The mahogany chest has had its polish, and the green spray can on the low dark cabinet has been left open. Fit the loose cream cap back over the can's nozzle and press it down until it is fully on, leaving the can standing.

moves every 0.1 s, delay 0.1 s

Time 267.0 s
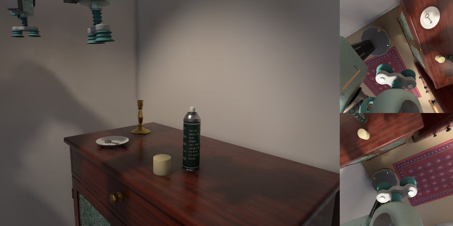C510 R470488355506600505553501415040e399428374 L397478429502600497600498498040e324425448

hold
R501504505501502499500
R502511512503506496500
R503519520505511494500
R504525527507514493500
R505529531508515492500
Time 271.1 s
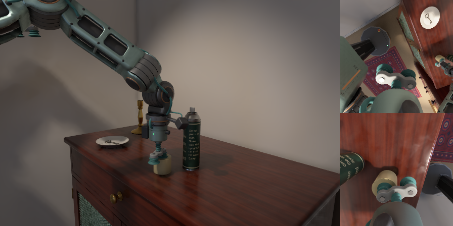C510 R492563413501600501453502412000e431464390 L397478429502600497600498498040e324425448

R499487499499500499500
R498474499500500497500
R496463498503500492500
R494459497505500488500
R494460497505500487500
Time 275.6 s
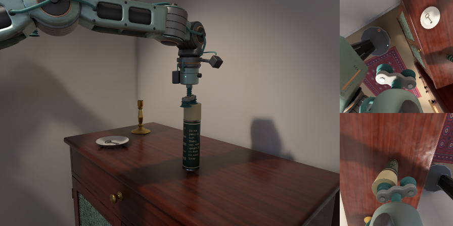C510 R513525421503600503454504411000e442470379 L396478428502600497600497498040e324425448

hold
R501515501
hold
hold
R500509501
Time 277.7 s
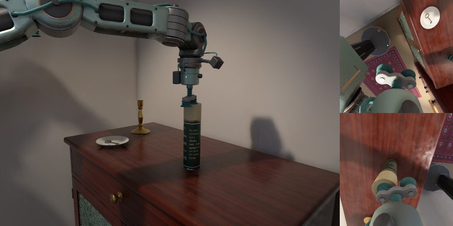C510 R514525421502600502454503411000e442470379 L397478429502600497600498498040e324425448

R497487498499500499500
R494477497502500496500
R488476496505500491500
R484480493508500486500
R479483489509500483500e449443505
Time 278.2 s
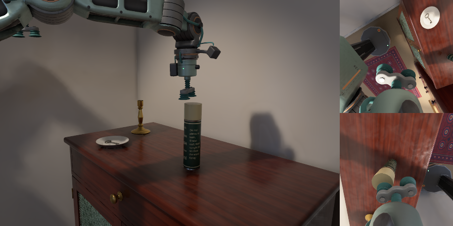C510 R511518420507600504454507411040e436460378 L397478429502600497600498498040e324425448

R476485486510500483500e445450505
R471489483510500483500e443457505
R467491481510501484500
R467494480508501486500
R470496482507500488500
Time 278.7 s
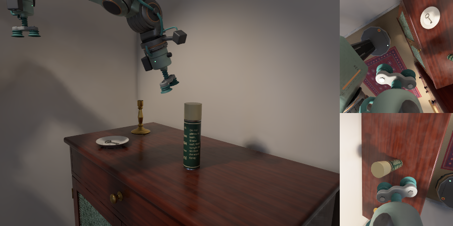C510 R498511412537590521460536415040e408436382 L397478429502600497600498498040e324425448

R482499489
R494500497501500498500
hold
hold
hold
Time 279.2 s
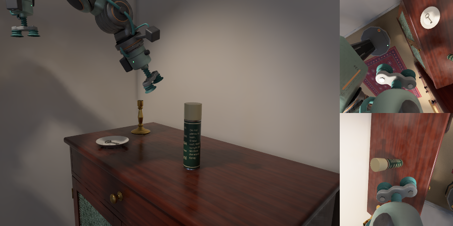C510 R490510407548584526465546418040e397430382 L397478429502600497600498498040e324425448

hold
hold
R500498501
hold
hold
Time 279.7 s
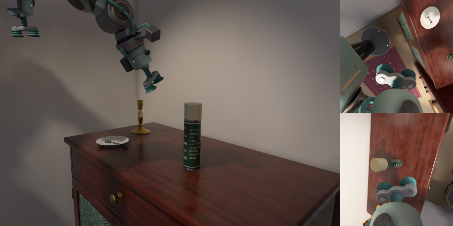C510 R490509408547584526465545418040e397430382 L397478429502600497600498498040e324425448

hold
hold
hold
hold
hold
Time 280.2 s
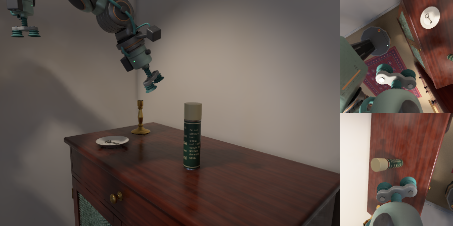C510 R490509408547584526465545418040e397430382 L397478429502600497600498498040e324425448

hold
hold
hold
hold
hold
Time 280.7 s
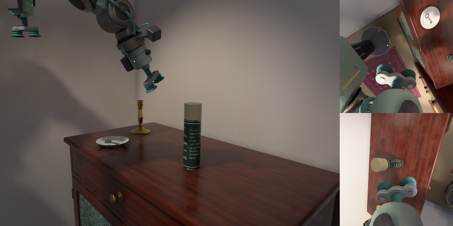C510 R490509408547584526465545418040e397430382 L397478429502600497600498498040e324425448

hold
hold
hold
hold
hold
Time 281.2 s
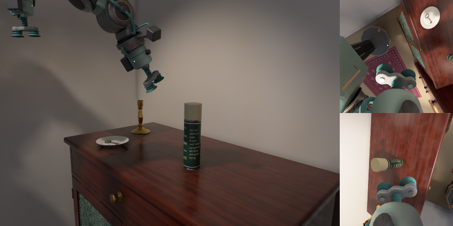C510 R490509408547584526465545418040e397430382 L397478429502600497600498498040e324425448

done
